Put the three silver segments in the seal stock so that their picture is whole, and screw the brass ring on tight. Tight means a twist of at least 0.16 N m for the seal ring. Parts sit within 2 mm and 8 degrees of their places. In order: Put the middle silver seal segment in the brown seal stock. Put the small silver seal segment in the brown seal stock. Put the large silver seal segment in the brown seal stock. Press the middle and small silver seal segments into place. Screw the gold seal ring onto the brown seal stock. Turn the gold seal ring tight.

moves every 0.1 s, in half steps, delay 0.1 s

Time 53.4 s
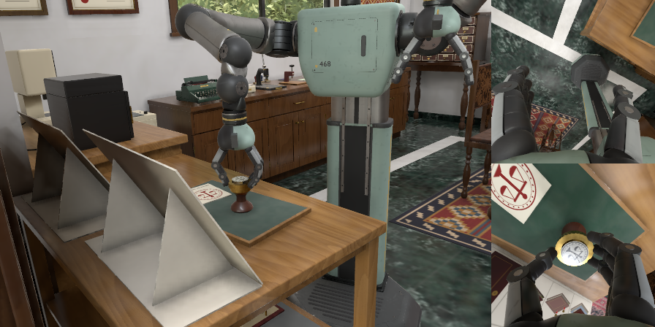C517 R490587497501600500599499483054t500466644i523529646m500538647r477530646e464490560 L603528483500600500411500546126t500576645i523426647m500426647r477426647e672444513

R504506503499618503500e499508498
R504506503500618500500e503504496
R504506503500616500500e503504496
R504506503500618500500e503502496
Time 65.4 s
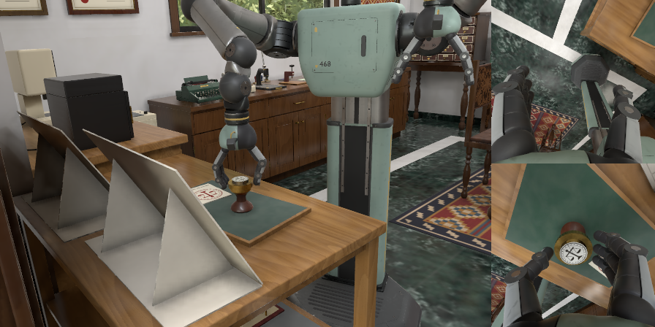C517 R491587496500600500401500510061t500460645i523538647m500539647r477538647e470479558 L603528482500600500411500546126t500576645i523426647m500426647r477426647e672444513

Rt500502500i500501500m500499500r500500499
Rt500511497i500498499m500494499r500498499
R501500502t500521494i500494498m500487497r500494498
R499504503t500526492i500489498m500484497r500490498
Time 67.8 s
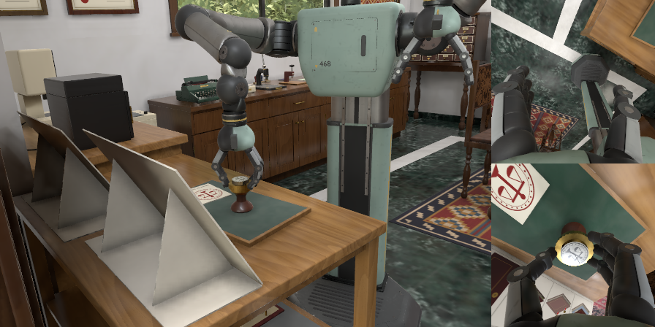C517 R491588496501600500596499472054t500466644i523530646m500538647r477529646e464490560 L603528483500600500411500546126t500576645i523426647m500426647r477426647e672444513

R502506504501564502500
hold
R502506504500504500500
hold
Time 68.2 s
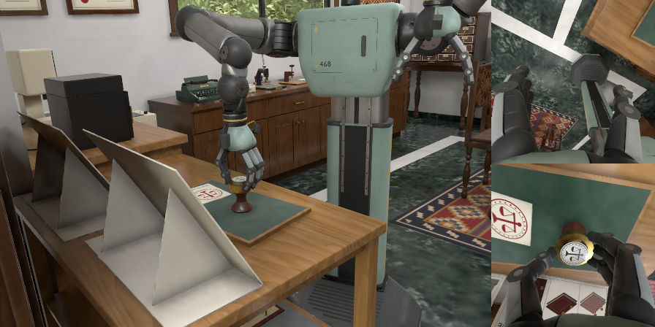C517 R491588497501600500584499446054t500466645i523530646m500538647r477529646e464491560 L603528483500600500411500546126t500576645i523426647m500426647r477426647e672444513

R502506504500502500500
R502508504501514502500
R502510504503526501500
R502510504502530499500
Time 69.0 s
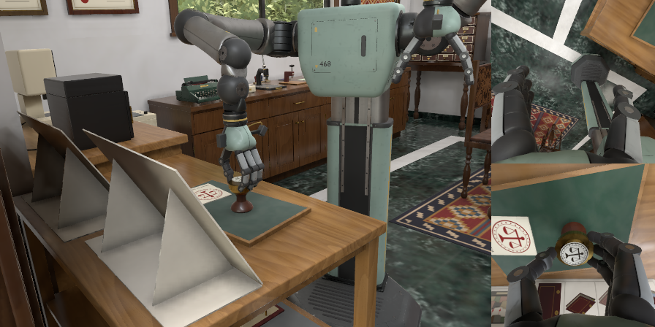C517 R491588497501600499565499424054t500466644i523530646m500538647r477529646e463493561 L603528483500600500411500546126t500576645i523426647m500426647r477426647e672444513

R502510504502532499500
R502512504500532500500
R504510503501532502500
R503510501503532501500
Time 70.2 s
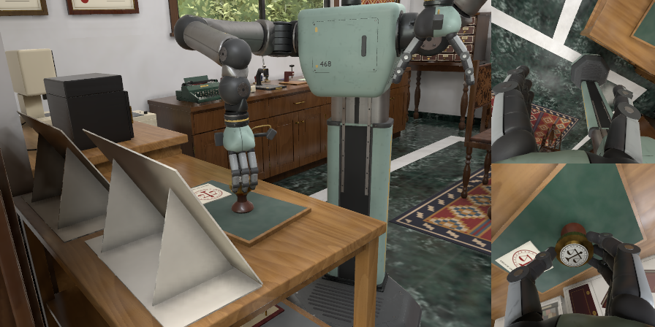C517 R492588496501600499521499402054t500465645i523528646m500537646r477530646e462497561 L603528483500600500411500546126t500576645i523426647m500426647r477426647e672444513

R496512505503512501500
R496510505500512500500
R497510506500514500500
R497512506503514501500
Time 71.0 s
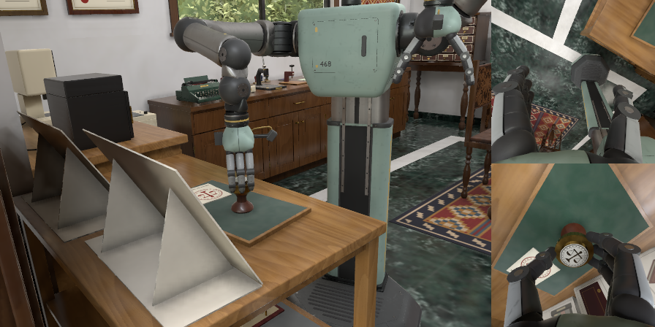C517 R492589496501600498501498400054t500466645i523528645m500537646r477530646e462498561 L603528482500600500411500546126t500576645i523426647m500426647r477426647e672444513

R497512506503532501500
R499500503500488500500
hold
hold
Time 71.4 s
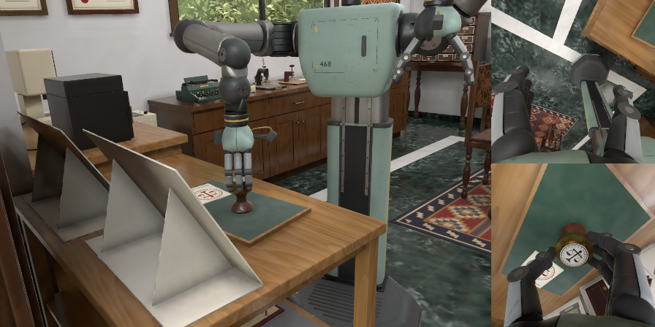C517 R491588496501600498498498400054t500466645i523528646m500537647r477530646e462499561 L603528482500600500411500546126t500576645i523426647m500426647r477426647e672444513

hold
hold
R502500504t500514497i500495499m500489499r500493499e504494495
R502498504t500499500i500500501m500499500r500499500e506486495
R499496503i500501500m500501500r500501500e504484498
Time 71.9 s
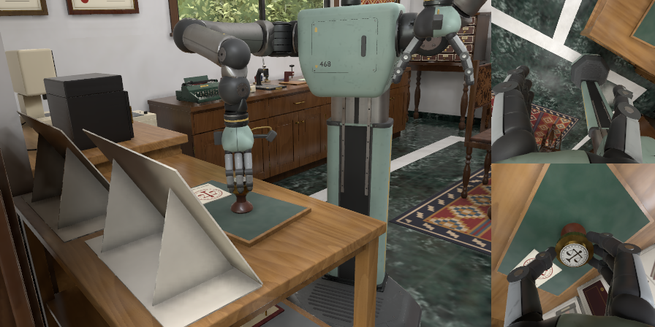C517 R491588496501600498498498400055t500465645i523528646m500538647r477530646e462497561 L603528482500600500411500546126t500576645i523426647m500426647r477426647e672444513

R500494504e504486498
R502484504t500500499i500501500m500501500r500501500e505482497
R501472502t500499500r500501500e506472499
R499452503t500495500i500505500m500504500r500505500e510452502
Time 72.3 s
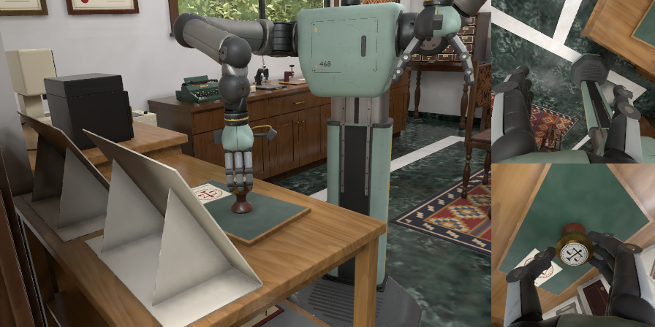C517 R491587496501600499498499400059t500463645i523530646m500540647r477532646e462494561 L603528482500600500411500546126t500576645i523426647m500426647r477426647e672444513

R499438503t500492500i500511500m500507500r500510500e513434507
R499430503t500489500i500515500m500510499r500513500e518426509
R499432503t500488500i500515500m500511499r500513500e518436509
R501446502t500488500i500514500m500512500r500512500e516452505
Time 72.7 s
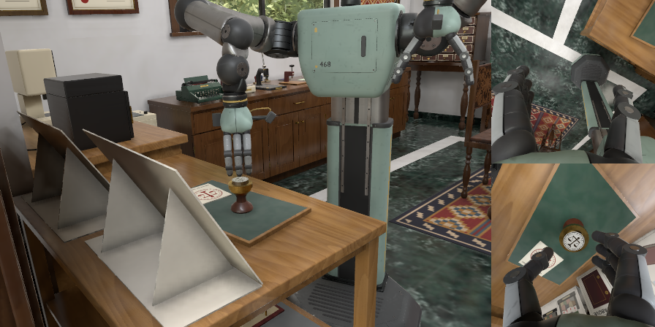C517 R491573496501600498498498400074t500456645i523542646m500547646r477543646e465478564 L603528482500600500411500546126t500576645i523426647m500426647r477426647e672444513

R501464502m500507500e515462503
R499482503t500495500r500505500e512478501
Rm500499500
R499498503m500498500
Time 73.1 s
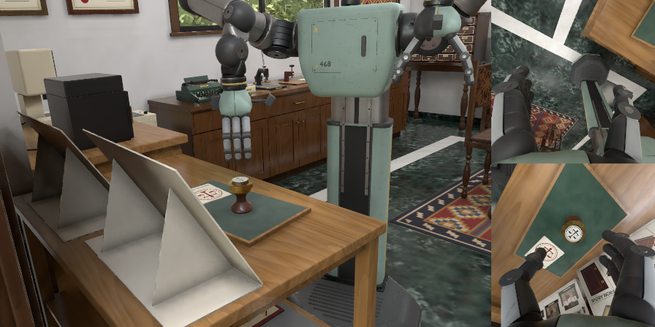C517 R491566496501600498498498400091t500446645i523553646m500556646r477552646e467472565 L603528482500600500411500546126t500576645i523426647m500426647r477426647e672444513

Rm500497500
Rm500498500
hold
hold
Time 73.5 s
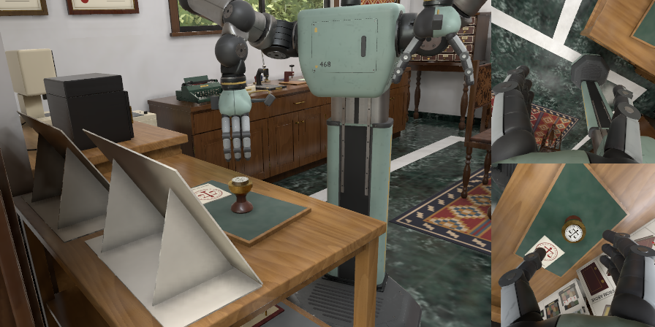C517 R491566496501600498498498400090t500446645i523553646m500553646r477553646e467472565 L603528482500600500411500546126t500576645i523426647m500426647r477426647e672444513

hold
hold
hold
hold
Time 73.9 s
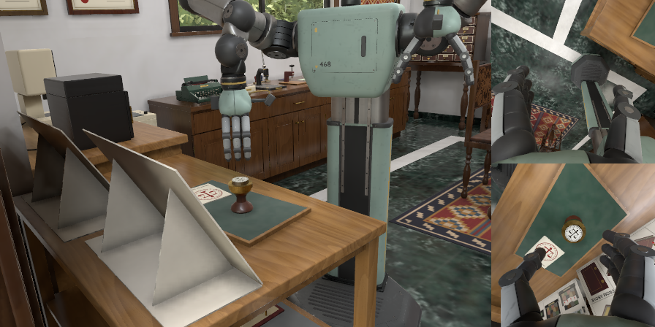C517 R491566496501600498498498400090t500446645i523553646m500553646r477553646e467472565 L603528482500600500411500546126t500576645i523426647m500426647r477426647e672444513

done
